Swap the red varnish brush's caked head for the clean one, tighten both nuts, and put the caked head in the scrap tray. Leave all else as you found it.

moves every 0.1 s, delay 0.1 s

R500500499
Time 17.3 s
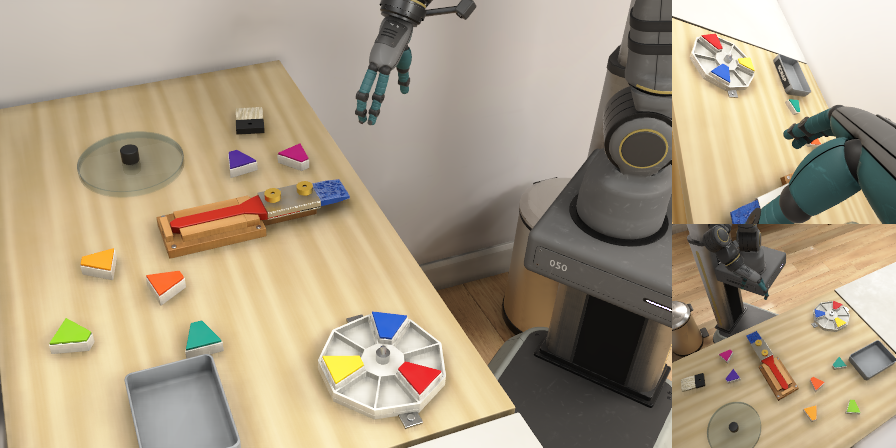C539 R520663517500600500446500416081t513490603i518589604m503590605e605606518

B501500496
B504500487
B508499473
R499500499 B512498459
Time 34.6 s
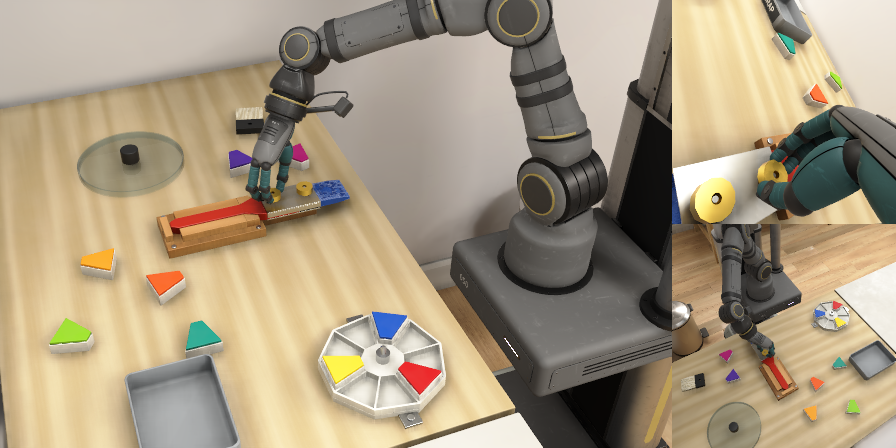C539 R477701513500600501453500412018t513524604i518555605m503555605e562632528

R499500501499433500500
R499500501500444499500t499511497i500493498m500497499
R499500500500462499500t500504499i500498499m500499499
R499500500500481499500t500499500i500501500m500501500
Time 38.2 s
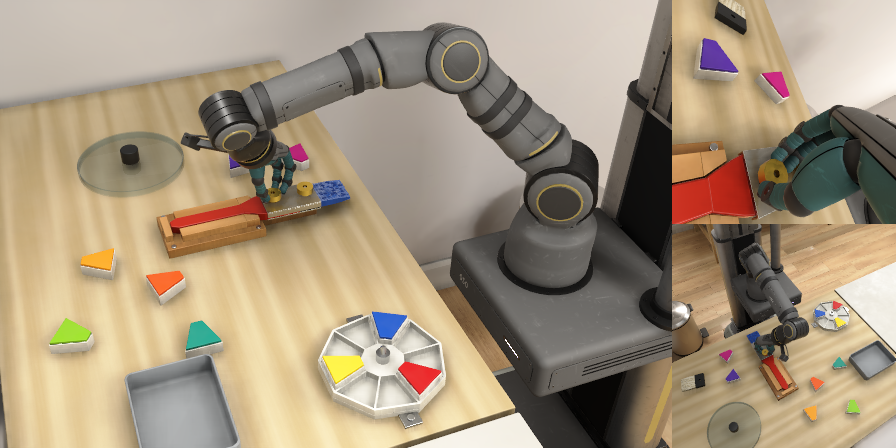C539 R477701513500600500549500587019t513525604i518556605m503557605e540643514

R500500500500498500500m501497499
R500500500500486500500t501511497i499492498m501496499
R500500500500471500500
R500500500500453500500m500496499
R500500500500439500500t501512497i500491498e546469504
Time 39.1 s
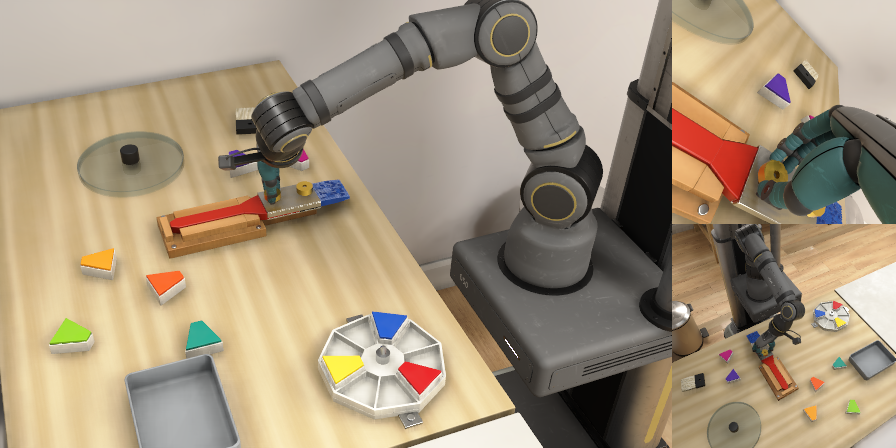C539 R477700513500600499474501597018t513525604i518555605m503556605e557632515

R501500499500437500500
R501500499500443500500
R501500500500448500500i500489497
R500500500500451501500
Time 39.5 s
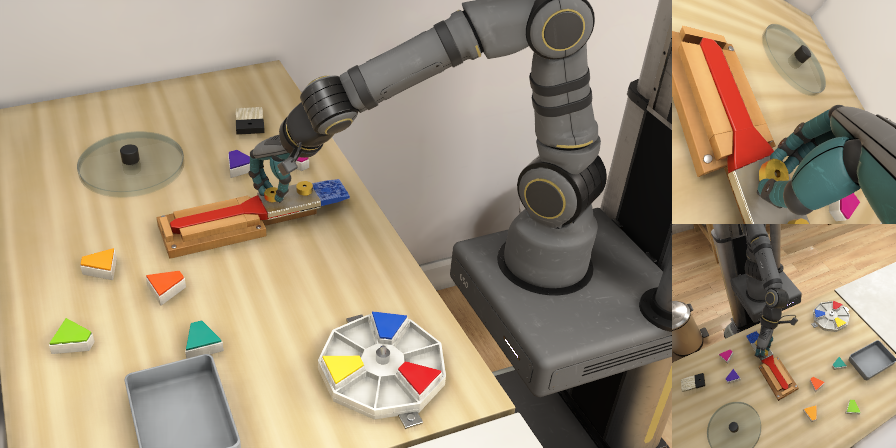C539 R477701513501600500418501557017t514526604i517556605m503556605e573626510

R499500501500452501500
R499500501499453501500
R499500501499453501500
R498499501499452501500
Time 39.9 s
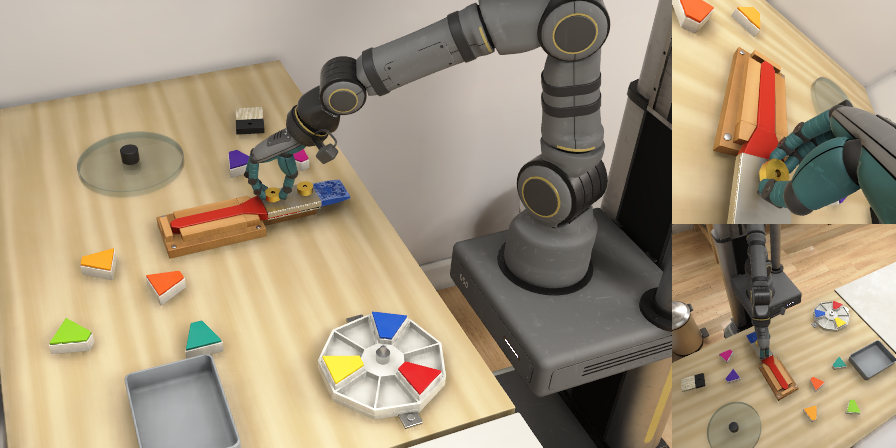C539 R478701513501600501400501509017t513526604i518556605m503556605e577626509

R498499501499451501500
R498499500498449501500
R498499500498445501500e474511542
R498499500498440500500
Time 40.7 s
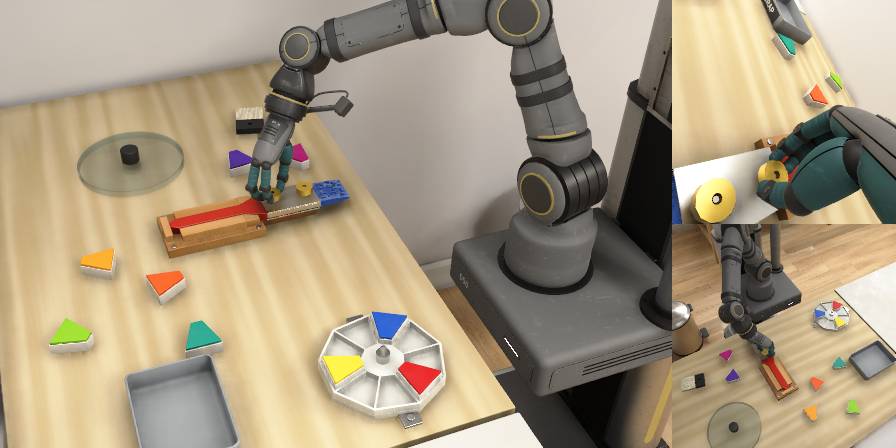C539 R478700513500600500453500412017t513525604i518554605m503555605e562633529

R499500501499433499500
R499500501500444499500t499511497i499493498m501497499
R499500500500462499500t500504499i500498499m500499499
R499500499500481500500t500499500i500501500m500501500
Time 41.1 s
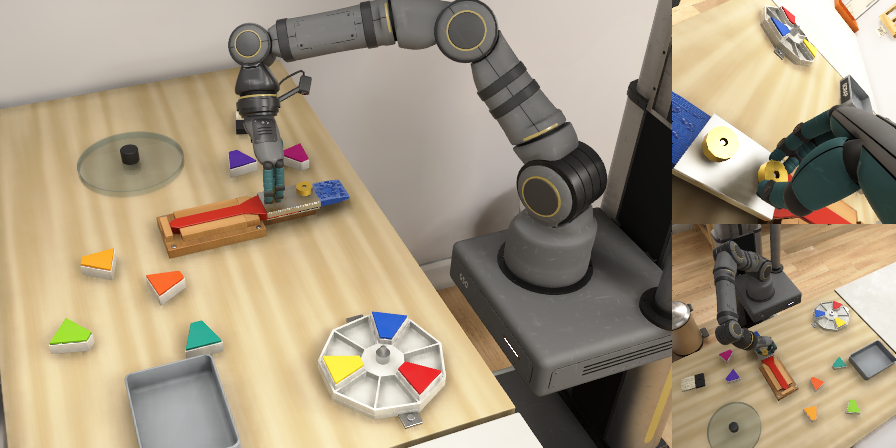C539 R477700514499600500517500402017t513525604i518554605m503555605e546645536

R500500499500504500500t500499500i500501500
R500500499500525500500t500498500i500501500m500502500
R500500499500546499500t499498500i500502500m500503500
R500499499500561499500t499494500i500506500m500506500
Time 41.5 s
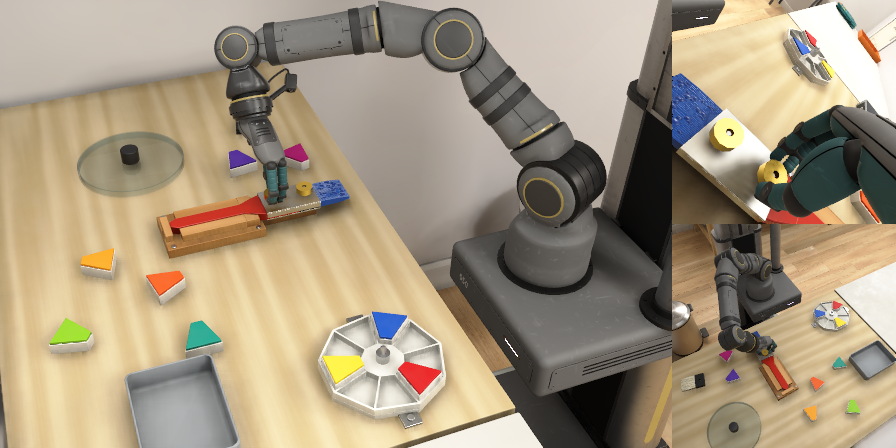C539 R477700514499600500536500407021t514523604i518556605m503557605e544647536

R500499499500570500500t499492500i500508500m500506501
R501500500500574500500i500506500
R500501500500572500500t500496500
R500501501500569500500
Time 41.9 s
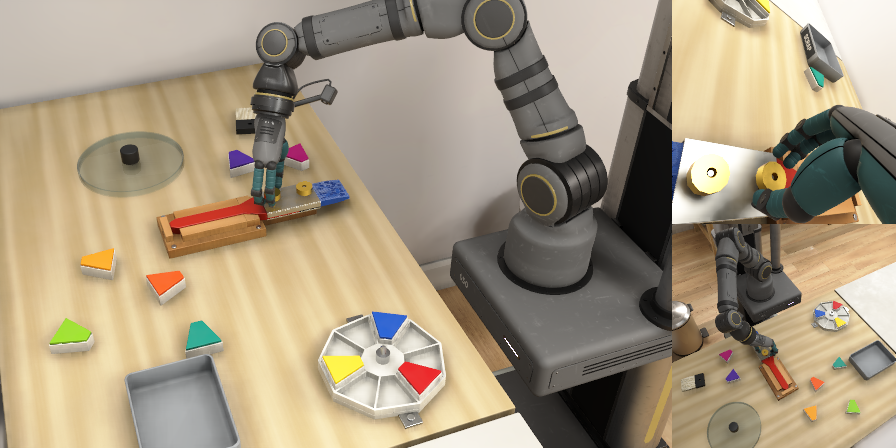C539 R477700513500600500466500406035t513516604i518564605m503563605e559635531

R499500501500563500500
R500500501500558501500
R499499501500553501500
R500500501500549501500
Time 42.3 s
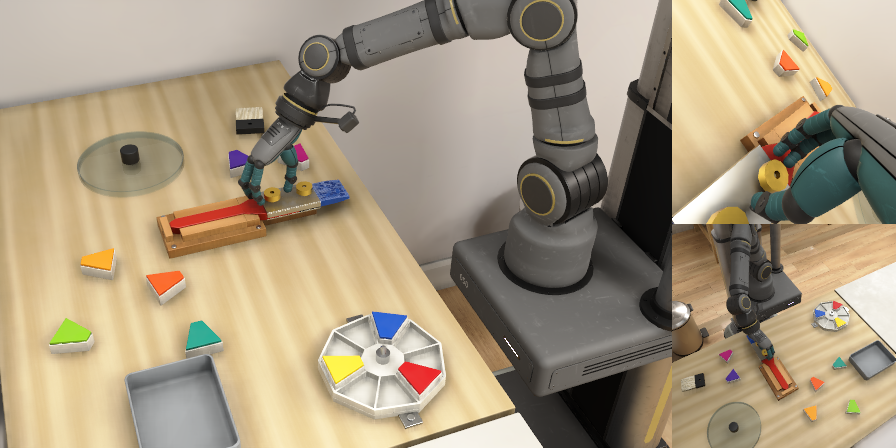C539 R477701513501600500413501450037t513515604i518564605m503564606e571627517

R499499500500548500500
R499499499500547500500
R498499499500547500500
R498499499500548501500
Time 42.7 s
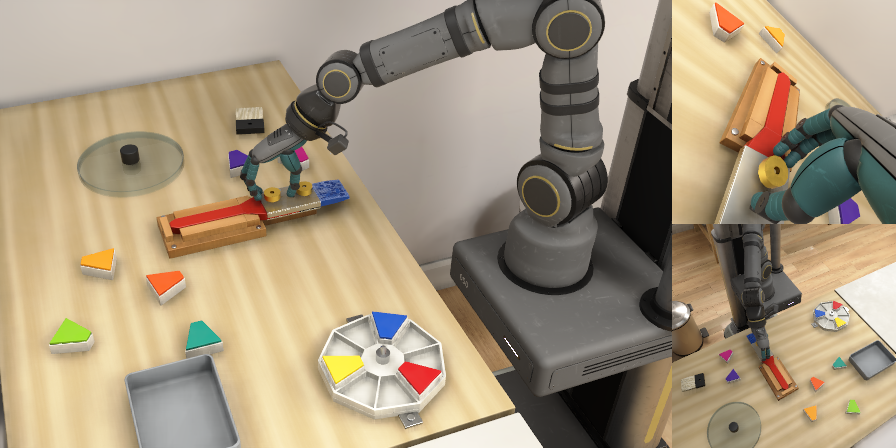C539 R478701514501600500400501494037t513515604i518564605m503564606e576625510

R498499500500549501500
R498498501501551502500
R497498502501555502500
R497498502501561502500e460511520
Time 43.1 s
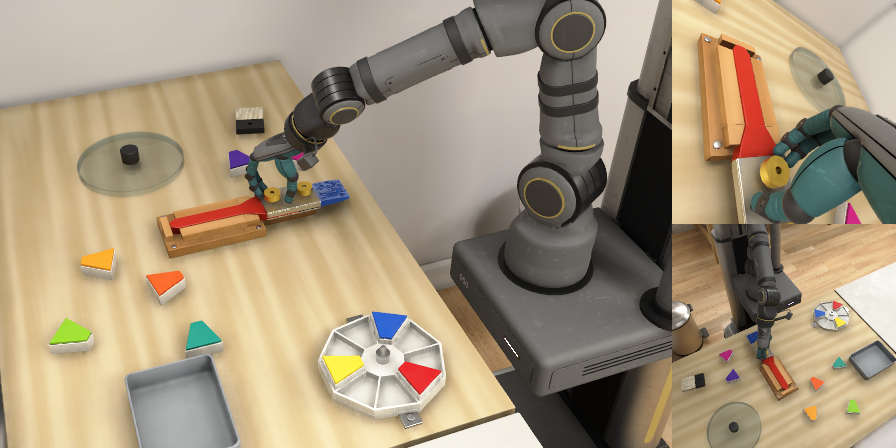C539 R478701513502600499409502542037t513515604i518564605m503564606e574626509

R497498502501567501500
R498499501501572501500
R499499501501574500500
R500501501502574499500t500503500i499497500m500497500
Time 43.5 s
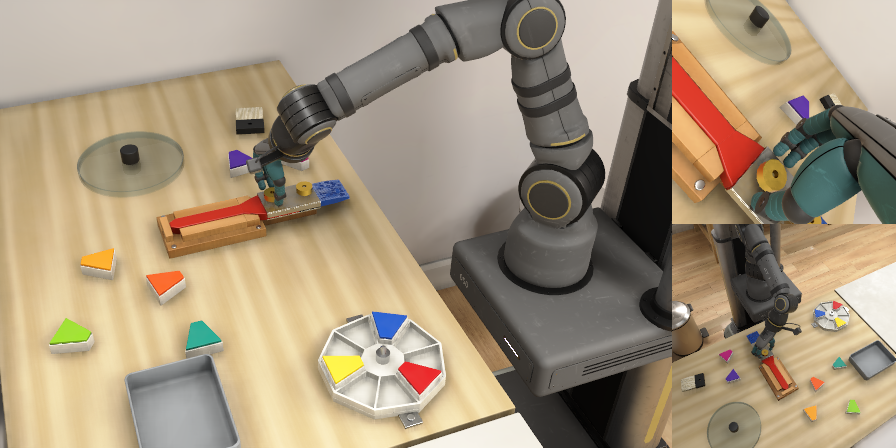C539 R477700513500600498461502592037t513515604i518564605m503564606e561630515

R501501501501567499500t500509500i499491500m500491500
R501501500501556499500t500512500i500488500m500488500e457532498
R501500500501538499500t500505499i500497499m500498499
Rt499500500i500498500m500498500
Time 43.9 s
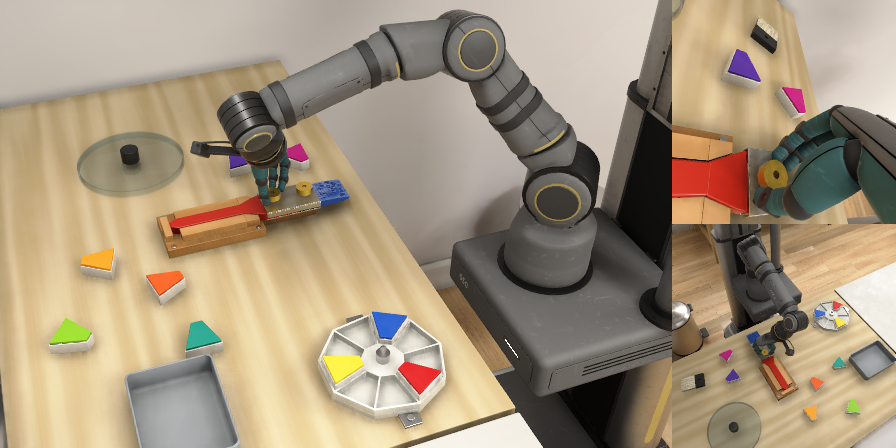C539 R477700513499600499533501594023t513521604i518557606m503556606e543640514

Rt500503499i500496499m501497499
Rt501510498i500491499m501494499
Rt501514497i499489497m500494498
Rm500494498
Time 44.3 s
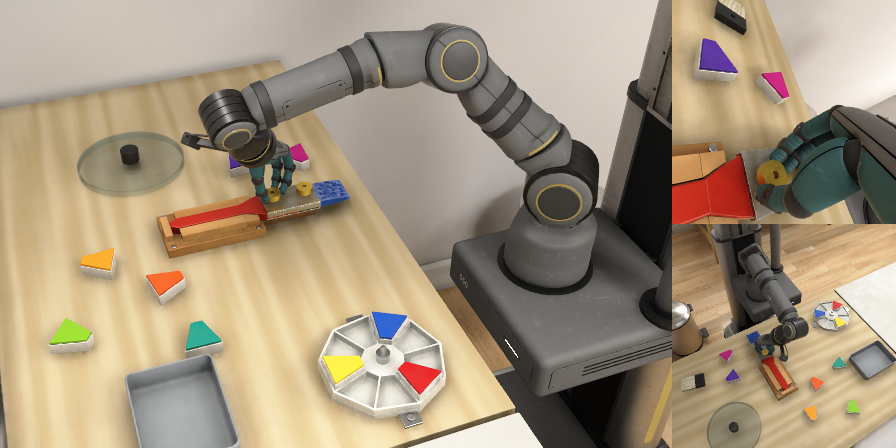C539 R477700514500600500549500587020t513523604i518555605m504555606e540643515

R500500500500498500500t501514496i499490497m500493498
R500500500500486500500
R500499499500471500500t502515495i500489496
R500499499500453500500t501515495
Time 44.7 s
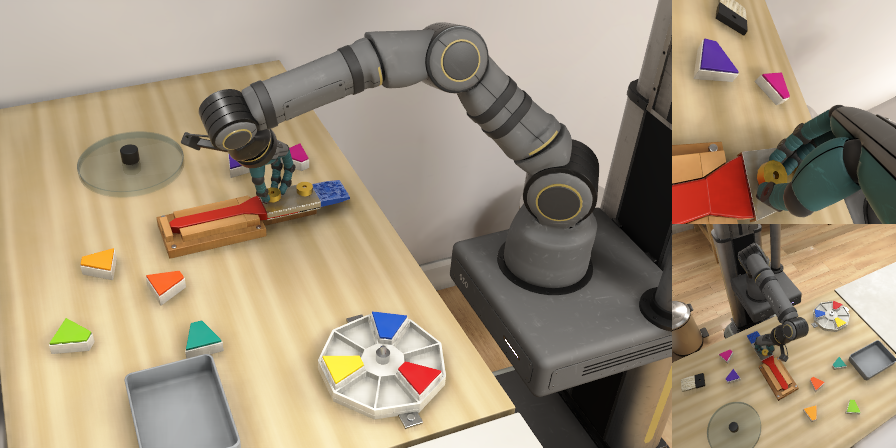C539 R477700514500600500547500588018t513524604i518554605m503554606e540643515

R500499499500439501500
R500499499500431501500i499489497e557466501
R501499499500427500500
R501499499501428500500
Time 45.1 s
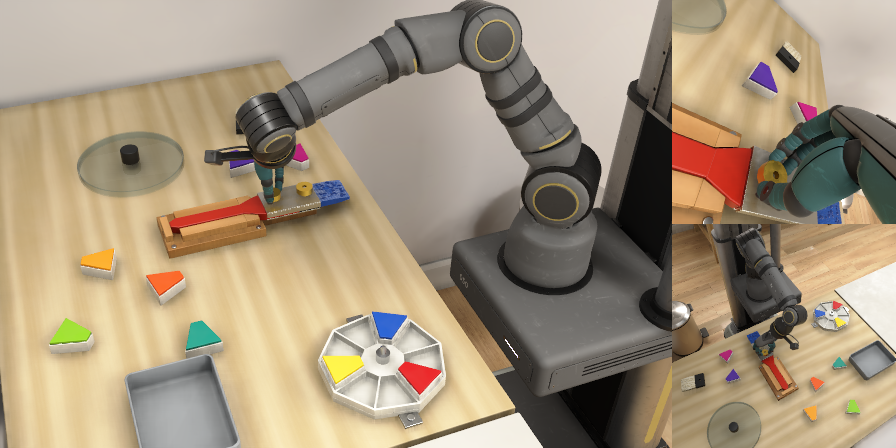C539 R477700513500600499493501600017t514524604i518554605m503554606e552634515

R501500499501431500500
R501500499500437500500
R501500499500443500500
R501500499500448500500
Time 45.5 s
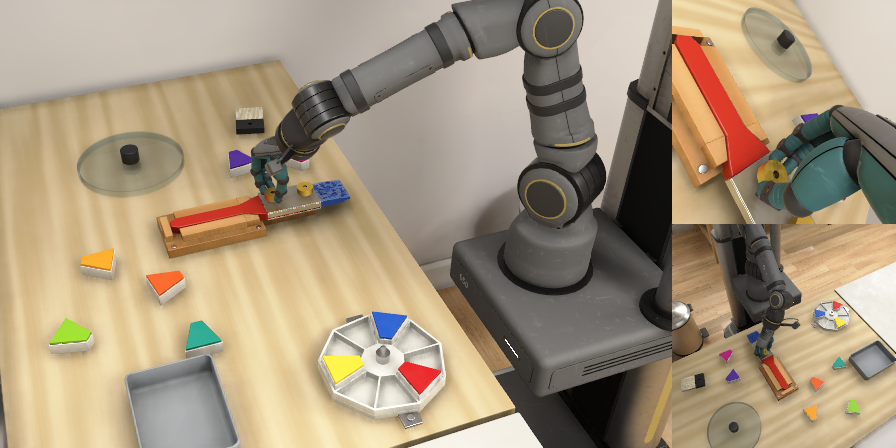C539 R477700513501600500427501569017t514524604i518554606m503554606e570627512

R501500500500451501500
R500500500499452501500t499513496m501492497
R500499501499453501500
R500499501499453501500
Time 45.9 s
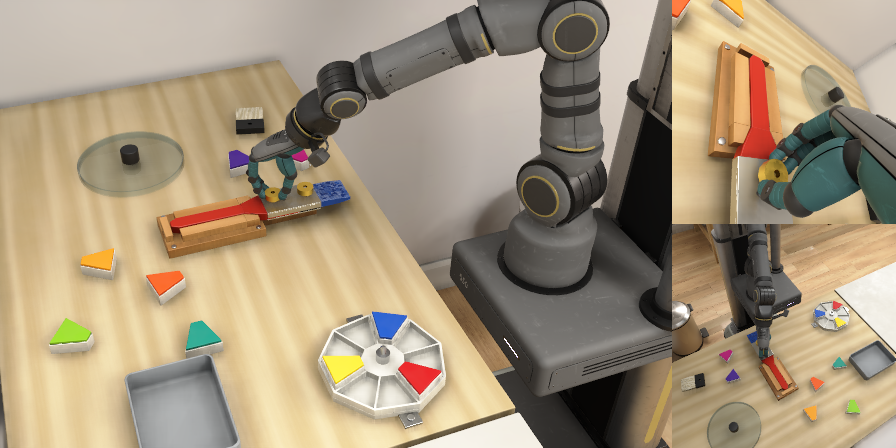C539 R478700513501600500404501527017t514525604i518555606m503555606e577626508

R499499500499453501500
R499499500499451501500
R498499500498449501500
R499499500499444500500e474511543
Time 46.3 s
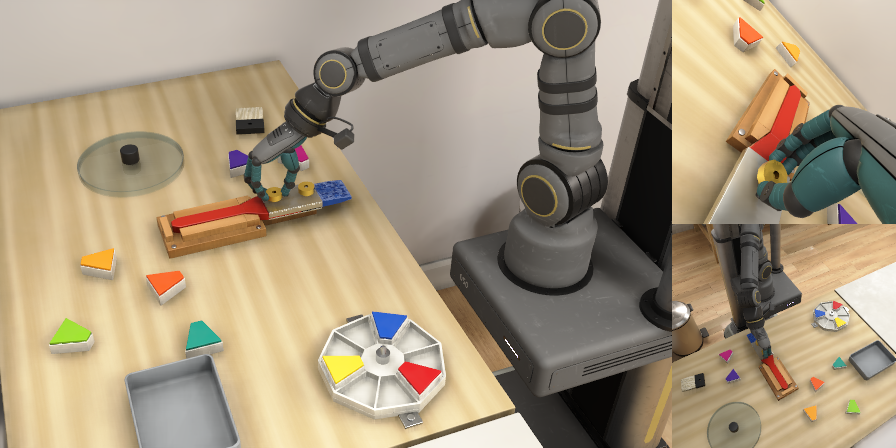C539 R478700513500600501404501472018t513524604i518554606m504554606e574626512

R499499500499440500500
R499499501499434500500
R499499501499430501500
R499499502499427501500t499516496i499491497m500495498
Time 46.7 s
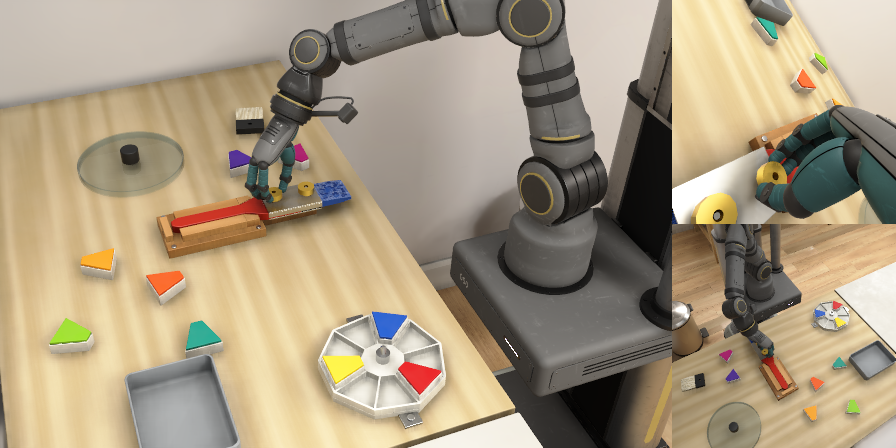C539 R478700513501600500431501428018t513523604i518553605m504553605e565630525

R499500502500427500500
R499500502500434500500
R499501502500444500500t500512497i500493498m500496499
R499501501500462500500t500504499i500497499m500498499
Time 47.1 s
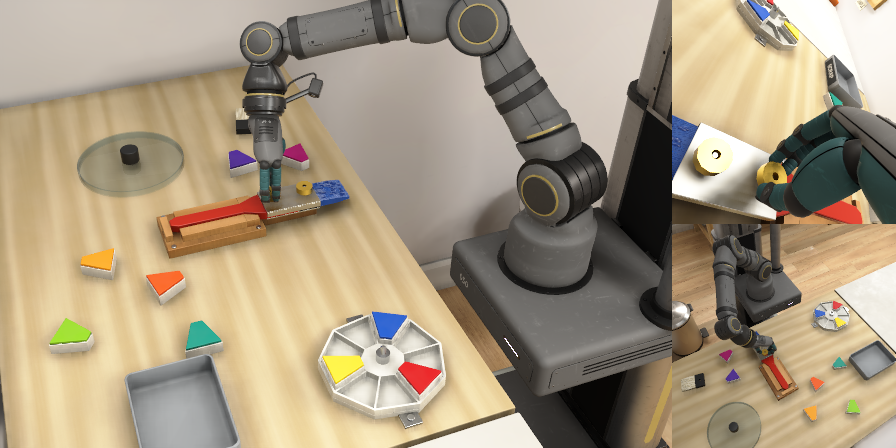C539 R478700514500600500510500400018t513523604i518553605m503553606e549643536

R499501500500481500500t500499500i500501500m500501500
R500500499501505499500t500498500
R500499499501526499500t499498500i500501500m500502500
R500499499500546499500t499498500i500502500m500503500
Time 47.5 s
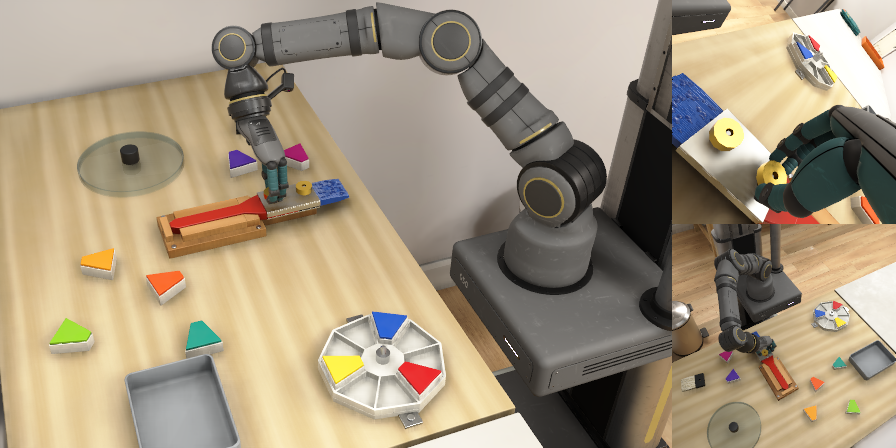C539 R477700514500600499539500408021t513521605i518555606m503555606e542649536

R500499499500560500500t500495500i500507500m500507500
R500500499500570500500t500493500i500510500m500508500
R501500499500573500500i500507500
R500501500500573500500t500497500
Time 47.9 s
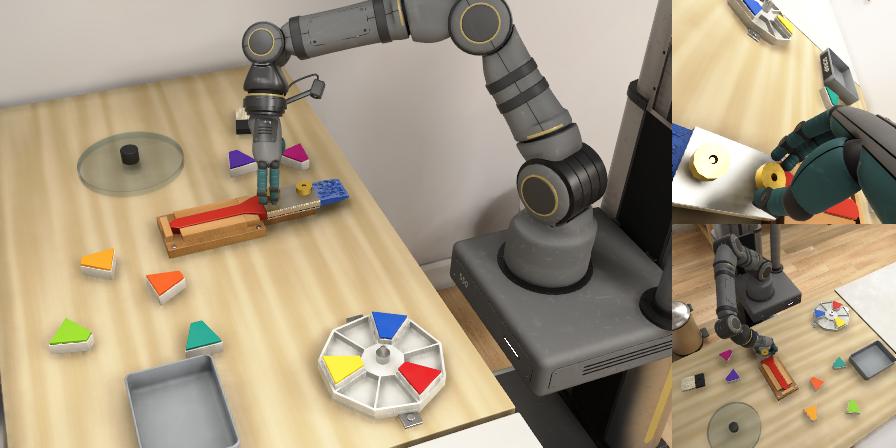C539 R477700513500600500486500401031t513517605i518561606m503561606e554638534

R500501501500569500500
R499500501500563501500
R499500501500557501500
R499499501500553501500
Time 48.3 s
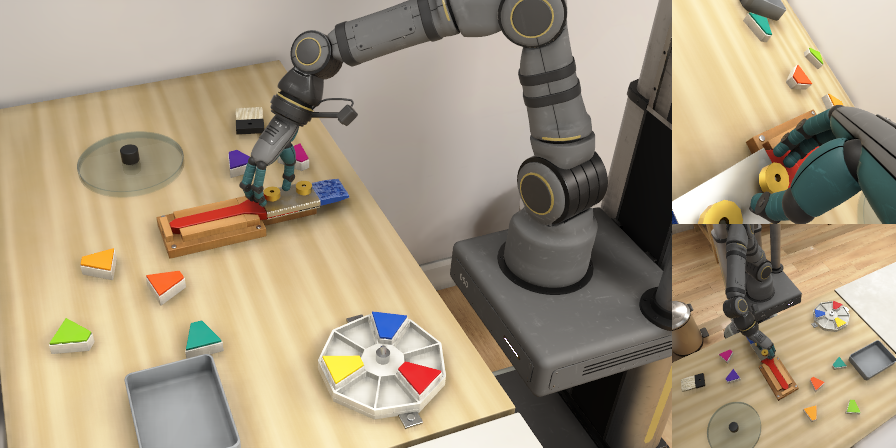C539 R477700513501600500422501437038t513514605i518564606m503564606e569628521

R499500500500550500500
R500500500500548500500
R499499499500547500500
R499499499500547501500
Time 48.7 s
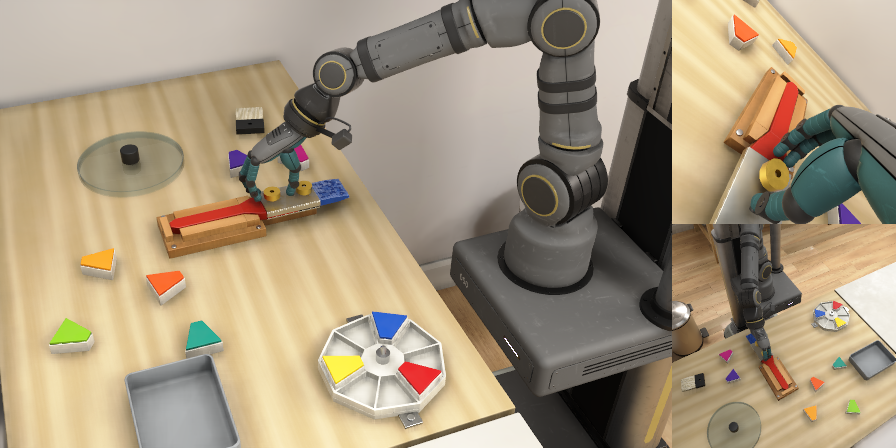C539 R478700513501600500402501481038t513514605i518564606m503564606e575626511

R498499499500548501500
R498499500500549501500
R497498502501551501500
R497498502501555501500e471507517
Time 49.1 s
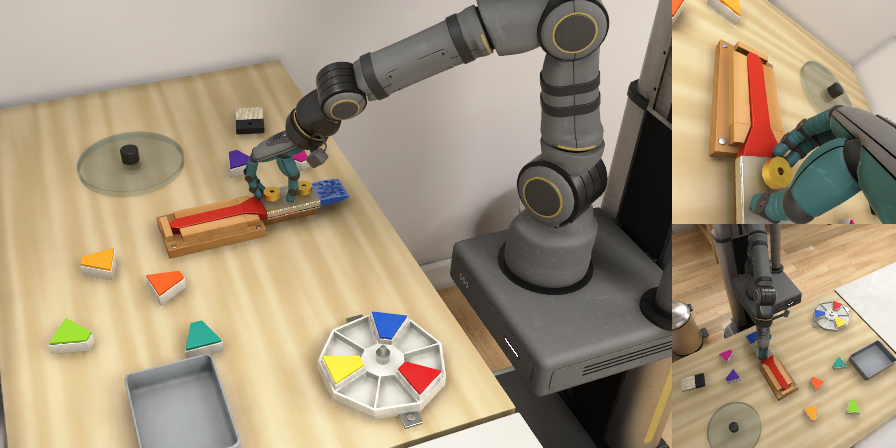C539 R478701513502600499407502536038t513514605i518564606m503564606e576625509

R497498502501561501500
R497498502501567502500
R498498501502571501500
R499499501502574500500
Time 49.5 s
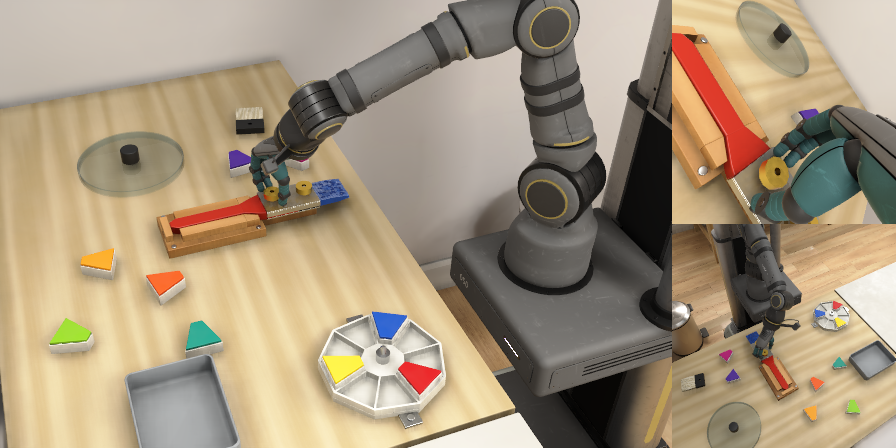C539 R477700513501600498444502583038t513514605i518564606m503564606e565628514

R500500501502574499500t500504500i500496500m500496500e437536503
R501501501501567499500t500510500i500490500m500490500
R501501501501556499500t500506500i500494500m500495500
R501501500501538499500t500507499i500496499m500497499
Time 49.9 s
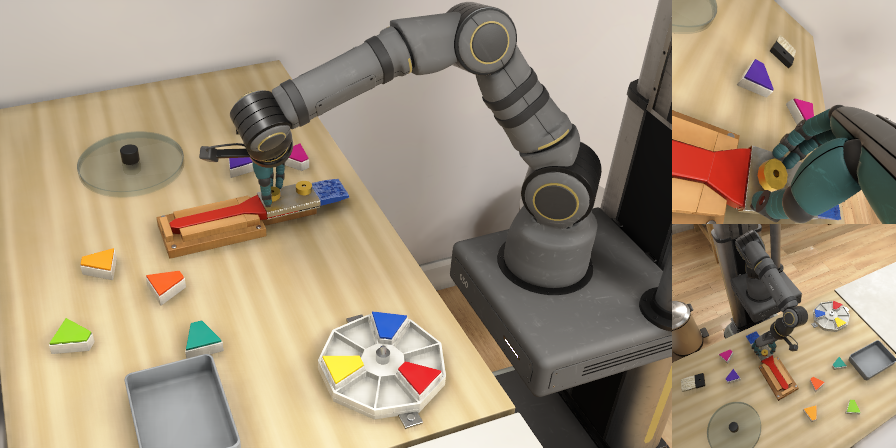C539 R476700513500600499518501598031t513517605i518561606m503560606e546638515

Rt501512497i499493498m500497498
Rt501516496i499490497m500494498
Rt501511497i499492498m500496499
Rt501508498i500493498
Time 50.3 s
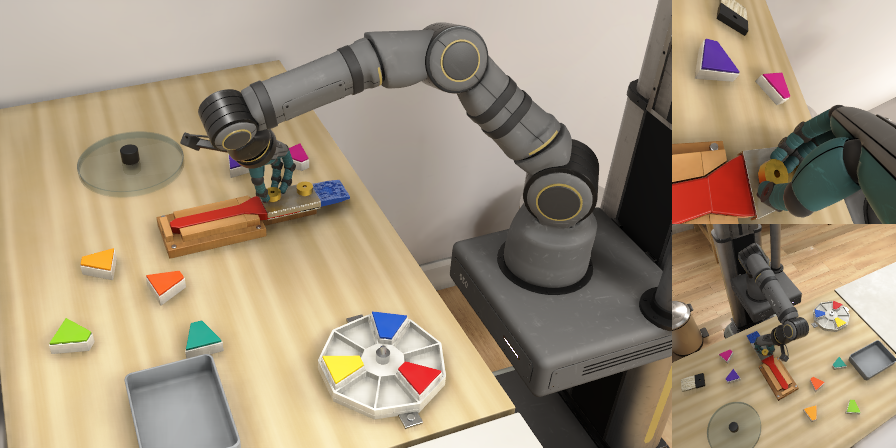C539 R477700513500600500548500588020t513524604i518556605m503557605e540643514

hold
R500499500500498500500m501496499
R500499500500487500500t501509498
R500499500500473501500
R500499500500455501500t501511497i499492498m500495498e533475505
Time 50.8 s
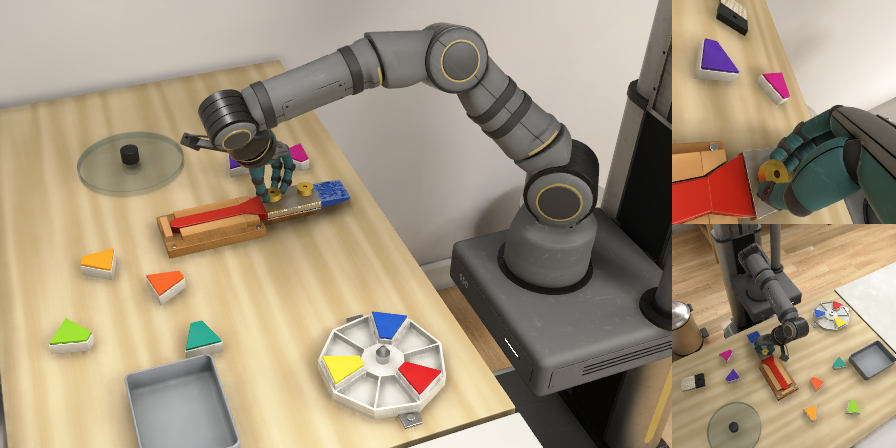C539 R477700513500600500548500588019t513525604i518555605m503556605e540643514

R500499499500441501500t500511497
R501499499500432500500
R501499499501429500500t500513496i500491498
R502499499501430500500t500514495i500490497m500495498
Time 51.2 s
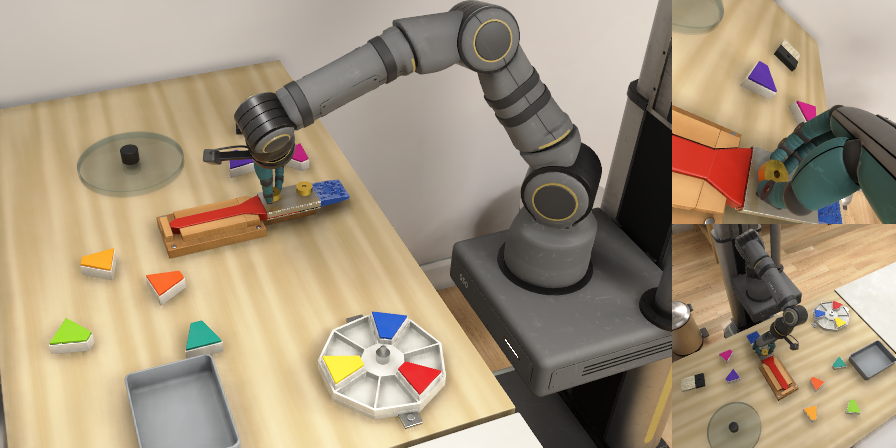C539 R477700513499600499495501600018t514525604i517555605m503555605e552635516

R501499499501433500500
R502500499500438500500
R501500499500443500500
R501499500500448500500
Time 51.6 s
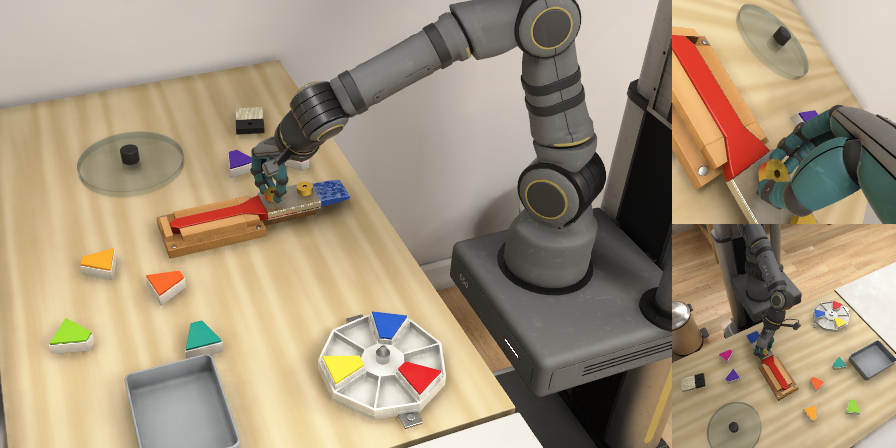C539 R477700513501600500430501572017t514526604i518555605m503556605e569627512

R500499500500451501500
R500499501499453501500
R499499501499454501500t499512496m501493498
R499499501499454501500
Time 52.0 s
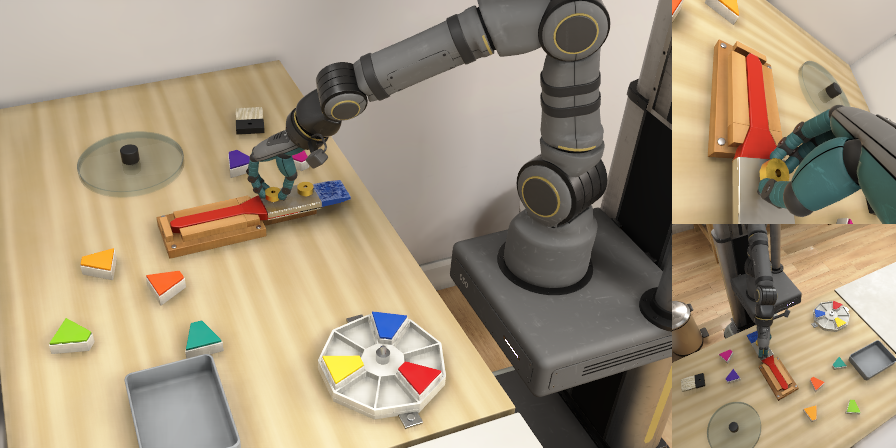C539 R478700513501600500405501531017t514526603i518556605m503556605e577625508

R499499501499454501500
R499499500499453501500
R498499500499452501500
R498499500499448501500e478509538
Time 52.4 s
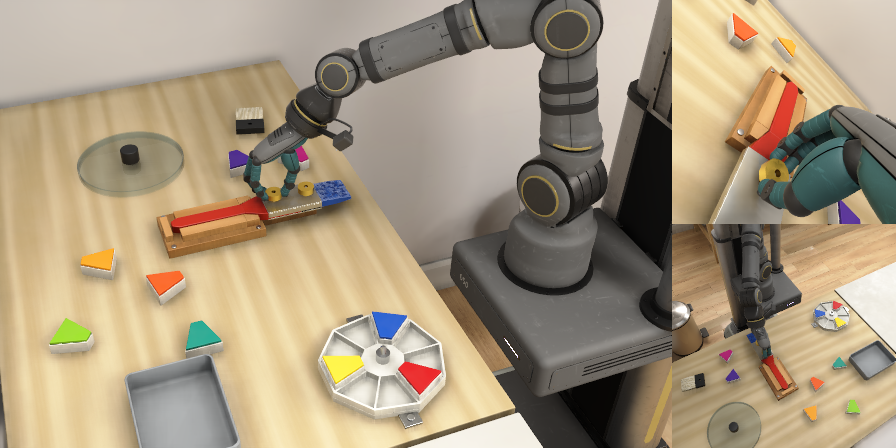C539 R478700513501600501401501483017t514526604i518555605m503556605e575626511

R499499500499444501500
R499499500499438501500
R499499501499434500500
R499499501499430500500
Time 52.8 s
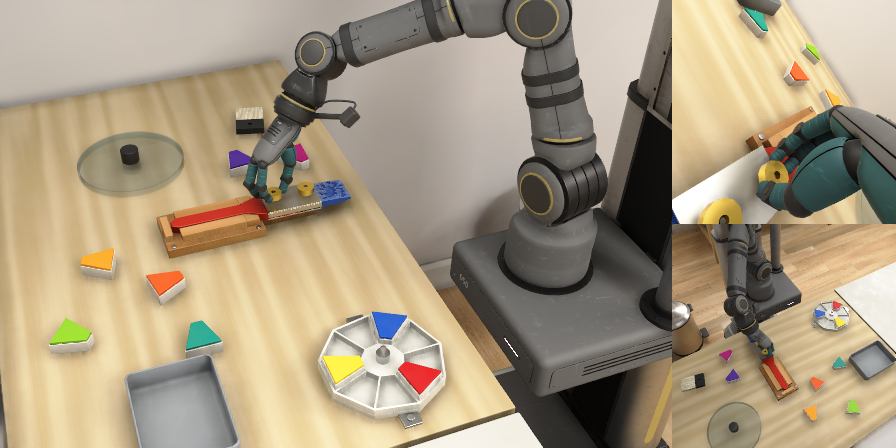C539 R478700513500600501431500428017t513524604i518554605m503555605e567629523

R499499502500430500500
R499500502500436500500
R499501502500446500500
R500501501500464499500
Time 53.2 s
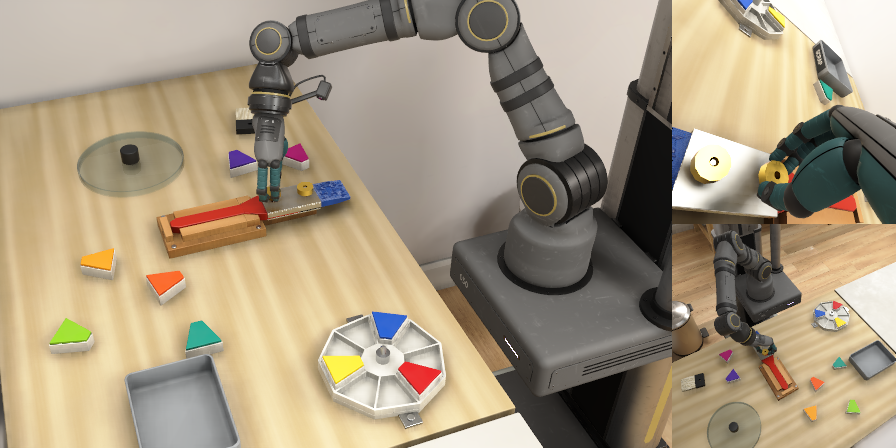C539 R478700513499600500497500400017t513524604i518554605m503555605e553640535

R500501501500480499500
hold
hold
hold
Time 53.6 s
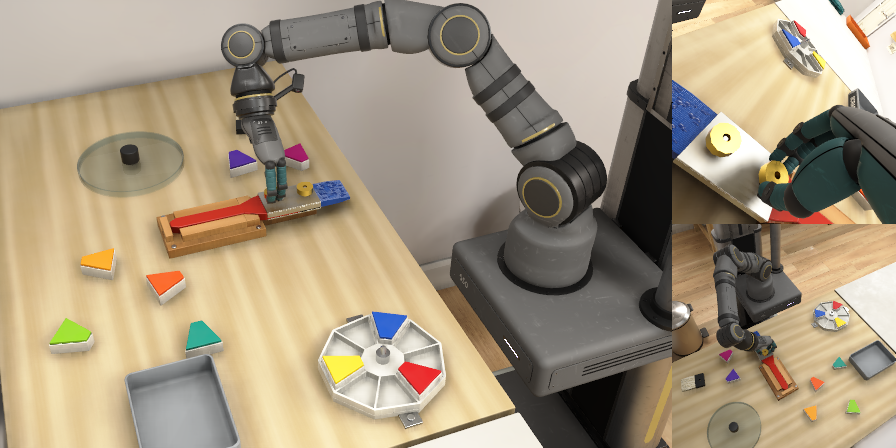C539 R478700514500600500527500404017t512524604i518554605m503555605e545646536

hold
R499499499500496500500
R499498499500493500500
R499496499500489500500
R500494500500488500500
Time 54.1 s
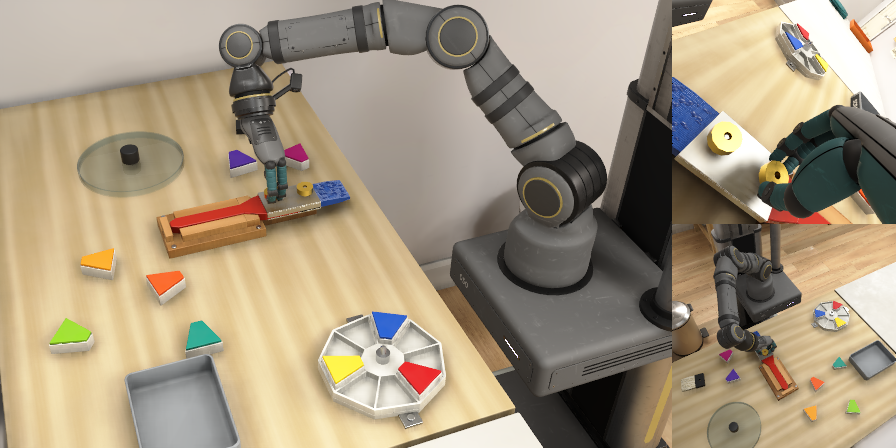C539 R478700514500600500531500405018t512524604i518554605m503555605e544647536

R500493500500488501500
R500492500500489500500
hold
hold
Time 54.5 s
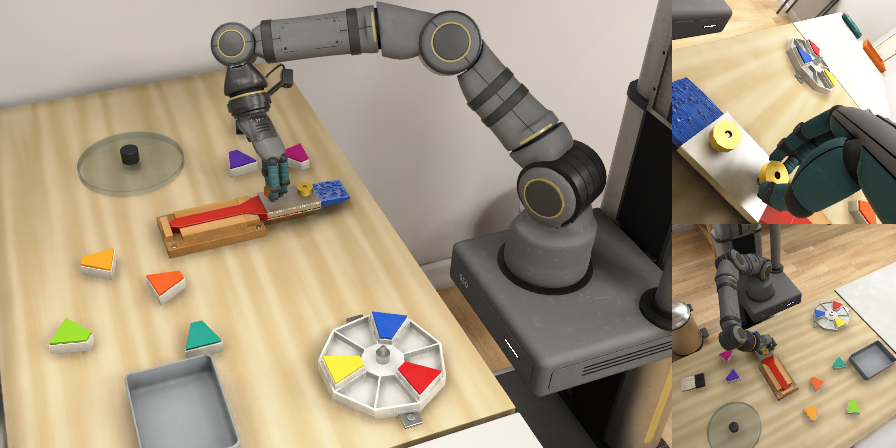C539 R478698514500600500543500410018t512524604i518554605m503555605e542649535

hold
R500499500
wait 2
R500491497500505500500t501515496
R499485493500512500500
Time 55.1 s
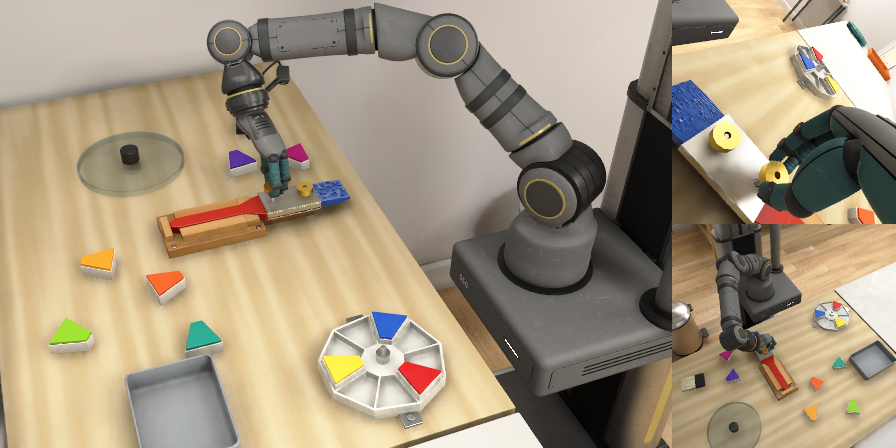C539 R478697514500600500546500411018t512524604i518554605m503555605e541650535

R499484486500524500500
R498489481500535500500
R498495478500542500500
R498498477500546500500
